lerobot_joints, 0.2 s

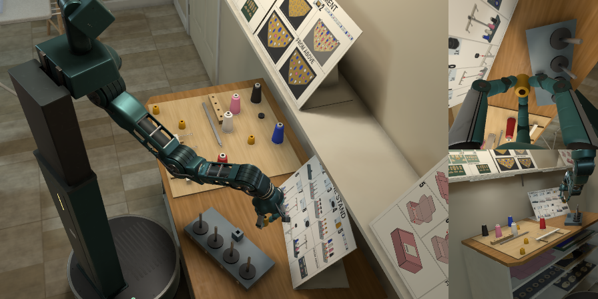R joints 75 55 64 23 -85 149, 276 -570 170, 1 2 -100, -77 63 0, 23, tips 0 -21 151, 17 10 151, -16 10 151. Torso joints 640. Base. Camera -432 -1073 1440, 48 48 -74, 74 -68 4
{"j1.pos": 75.4, "j2.pos": 54.8, "j3.pos": 63.7, "j4.pos": 23.1, "j5.pos": -85.1, "j6.pos": 149.5, "grip.pos": 15, "thumb_x.pos": 0.0, "thumb_y.pos": -20.7, "thumb_z.pos": 151.3, "index_x.pos": 16.5, "index_y.pos": 9.5, "index_z.pos": 150.9, "middle_x.pos": -16.5, "middle_y.pos": 9.5, "middle_z.pos": 151.1, "t1.pos": 640.2, "forward.pos": 0.0, "left.pos": 0.0, "turn_left.pos": 0.0}

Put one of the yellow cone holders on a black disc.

{"j1.pos": 80.0, "j2.pos": 56.4, "j3.pos": 61.6, "j4.pos": 21.1, "j5.pos": -83.0, "j6.pos": 151.9, "grip.pos": 5, "thumb_x.pos": 0.0, "thumb_y.pos": -10.6, "thumb_z.pos": 146.7, "index_x.pos": 4.1, "index_y.pos": 2.4, "index_z.pos": 143.8, "middle_x.pos": -3.8, "middle_y.pos": 2.3, "middle_z.pos": 143.7, "t1.pos": 640.1, "forward.pos": -0.1, "left.pos": 0.0, "turn_left.pos": 0.0}
